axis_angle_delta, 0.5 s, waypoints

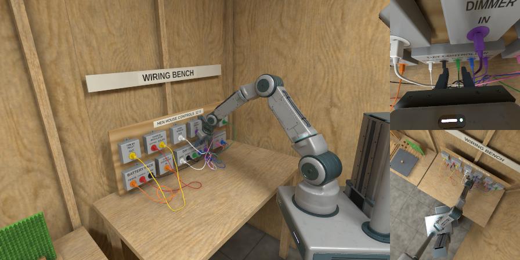R 547 -474 165, 44 -37 -82, -64 -77 0, 31. Base. Camera 451 763 658, 9 -95 -31, -100 -8 -5

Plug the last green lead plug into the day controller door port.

position: -1.8 2.1 8.8; rotation: 0.69 0.54 0.49 0.1
base: 0.0 0.0 0.0
